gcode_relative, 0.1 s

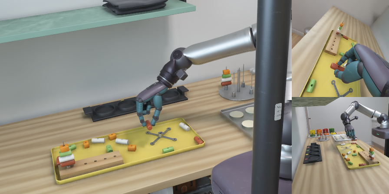R 466 227 925, -18 16 -97, 13 98 14, 5, tips 15 32 124, 15 61 126, 6 44 69, -10 41 61, -22 40 55. Base. Camera -553 525 1498, 87 -26 -41, -32 -94 -9

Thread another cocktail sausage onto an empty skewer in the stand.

G91 G1 X9.8 Y-22.1 Z4.3 A0.0 B0.0 C-4.1 S0.0
